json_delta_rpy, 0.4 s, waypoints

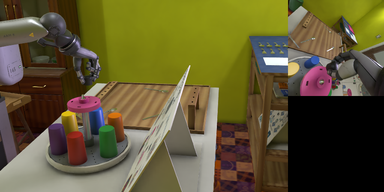R 499 -173 1033, 0 0 -100, 55 84 0, 20, tips 14 23 104, 20 56 105, 6 55 105, -9 36 47. Base. Camera 897 -1037 1336, -23 90 -37, 97 23 -4

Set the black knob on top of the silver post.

{"arm": {"position": {"x": -7.1, "y": -35.4, "z": -13.0}, "rotation": {"roll": 0.1, "pitch": 0.1, "yaw": 11.4}, "grip": 0.07, "thumb": {"thumb_x": 1.5, "thumb_y": 17.0, "thumb_z": -5.0}, "index": {"index_x": -1.6, "index_y": -8.6, "index_z": -2.3}, "middle": {"middle_x": -0.3, "middle_y": -8.4, "middle_z": -3.4}, "ring": {"ring_x": 0.0, "ring_y": -0.3, "ring_z": 0.8}}, "base": {"forward": 0.1, "left": 0.2, "turn_left": 0.0}}
